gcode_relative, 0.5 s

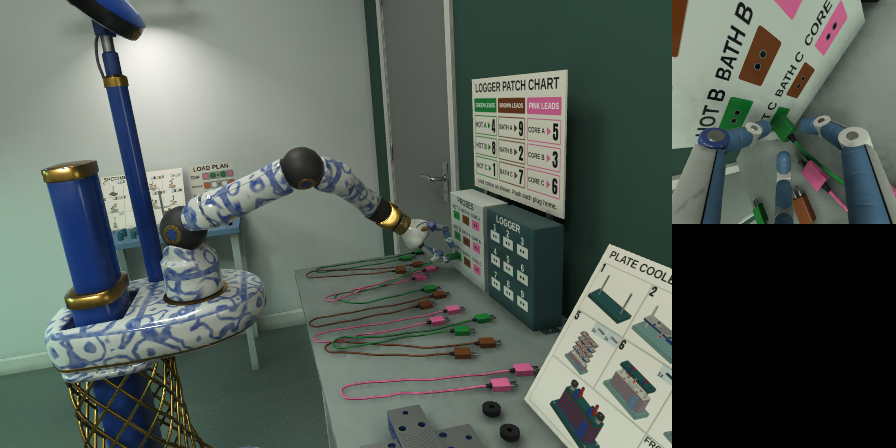R 762 78 69, 78 -2 -63, -63 2 -78, 40, tips 0 -25 146, 26 14 146, -26 15 146. Base. Camera 257 -1191 547, 14 95 -26, 98 -18 -10

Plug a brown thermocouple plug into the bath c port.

G91 G1 X-68.8 Y-74.3 Z0.2 A0.1 B0.4 C0.5 S39.5
M100 (thumb) 0.0 -1.2 0.7
M100 (base) -0.4 -0.1 0.0
